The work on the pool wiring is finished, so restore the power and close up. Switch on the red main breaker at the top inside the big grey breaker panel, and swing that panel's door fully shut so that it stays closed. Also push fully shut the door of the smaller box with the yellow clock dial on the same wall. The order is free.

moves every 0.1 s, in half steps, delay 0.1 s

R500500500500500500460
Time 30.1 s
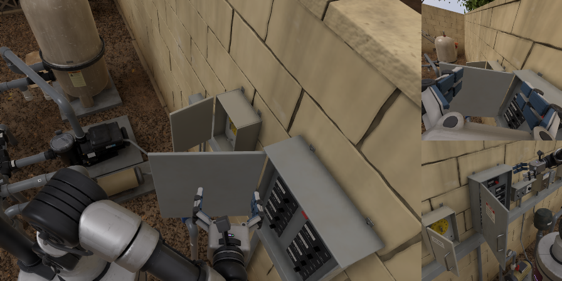C553 R517666339504524597600503495120e446615307

R503502501500504500460
R507508501500508500460
R514514503501516497460
R520520502501524497460
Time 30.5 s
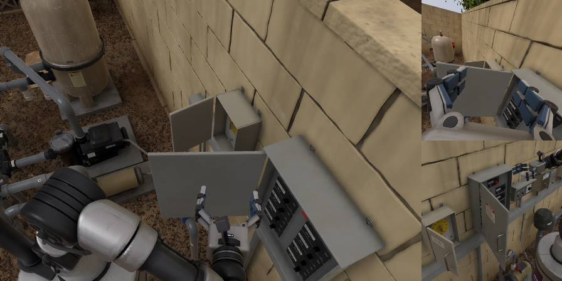C553 R518667339508524597600503491106e446615307

R525526503501530497460
R527530502501534497460
R529534501500536496460
R530534499499536498460
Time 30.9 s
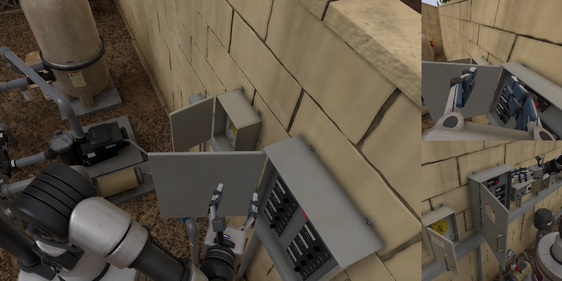C553 R523673340530522593595501469069e442613308

R530534499499536498460
R531534496499536498460
R533534495500538500460
R534534493498536501463
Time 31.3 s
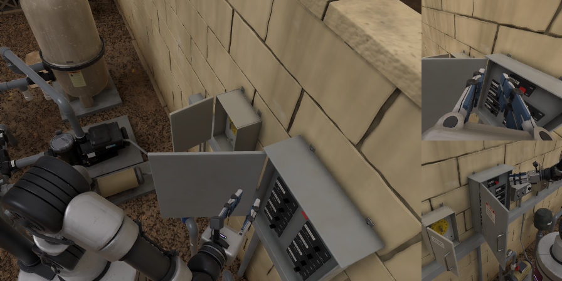C553 R530680339554522582584500445033e439612310

R533536491498536501500
R534534488498536501500
R535534485499538503500
R537536485499536503500
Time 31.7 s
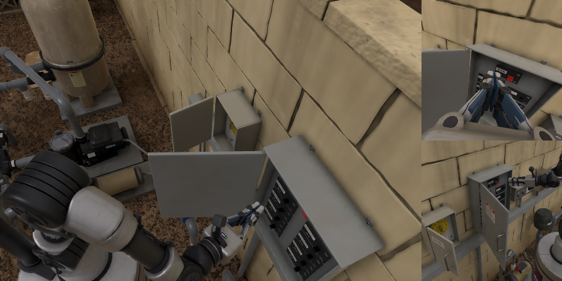C553 R537687337573523564566500425000e438611313

R534536484497536503500
R536534483497534503500
R530528483497530503500
R521522487499522503500
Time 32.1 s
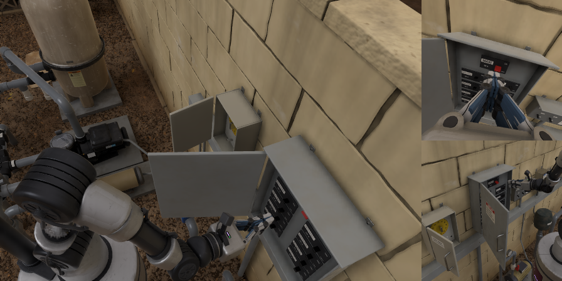C553 R544695333586526544546500411000e441612315

R514514492499514503500
R508508494499508503500
hold
R500500500500502500500
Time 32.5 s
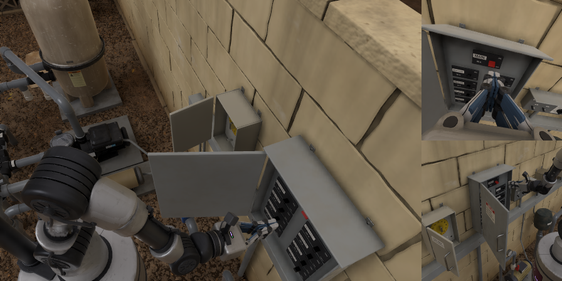C553 R547698331589528536537500407000e443613316

R501500502
hold
hold
R508506503
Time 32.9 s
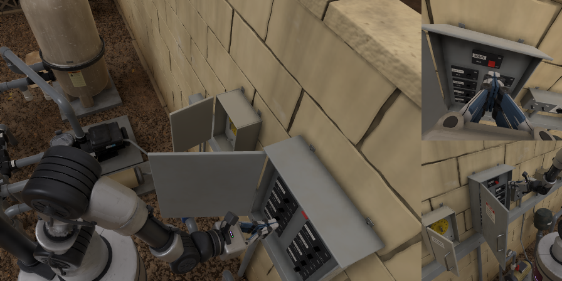C553 R547698332589528535537500407000e443613317

R520514507
R538526514
R555538518
R560550525
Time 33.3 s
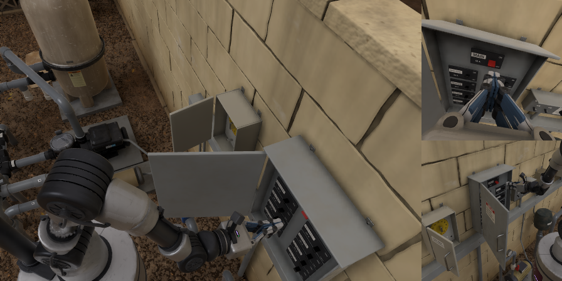C553 R553702334589528535537500407000e448615317

R559554528
R555546527
R549530523
R541514520
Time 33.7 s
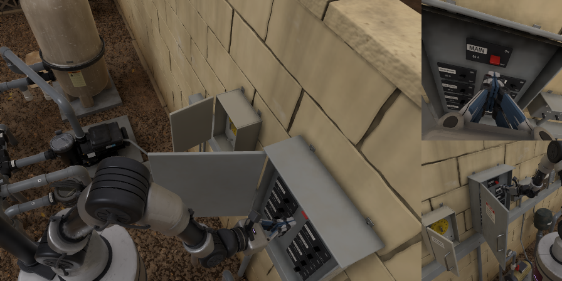C553 R565712339589528535537500407000e464623318

R535504518
R529494512498502501500
R518486508
R509480505
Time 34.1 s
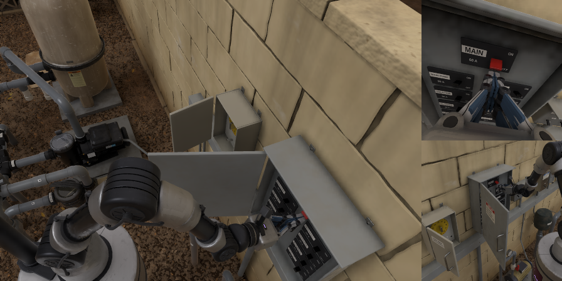C553 R572712343590528534536499407000e468626321

R501480502
R500474500
R498466501
R497462499
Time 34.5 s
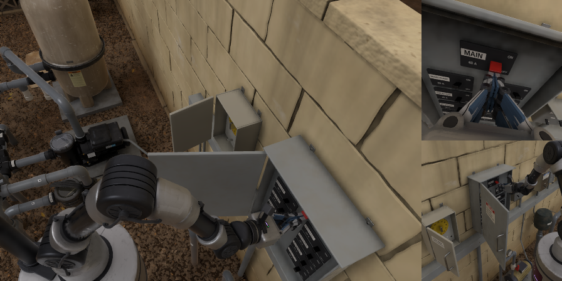C553 R572711343589531534536499407000e466625321

R500468500
R500488500
R500490500502500499500
hold
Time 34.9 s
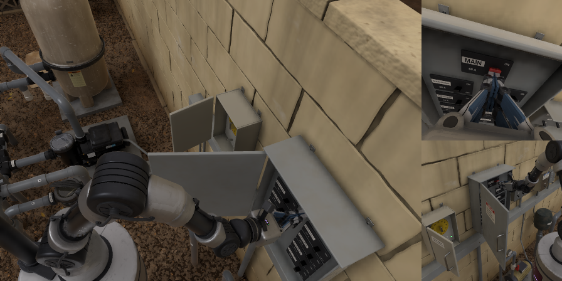C553 R572706343589530534536499407000e463622321

hold
R486484493
R469478489501500497500
R454466493500500500500
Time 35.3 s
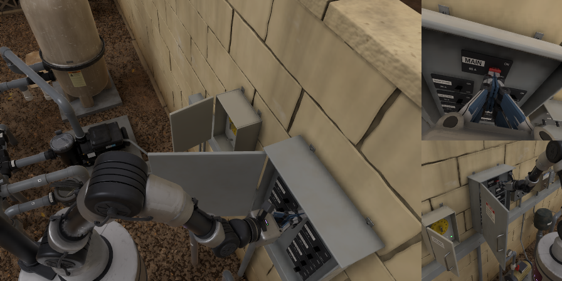C553 R570705342589530534536500407000e462622321

R442458507497500503500
R439462532494500511500
R443456556492500516500
R440450570493500520500
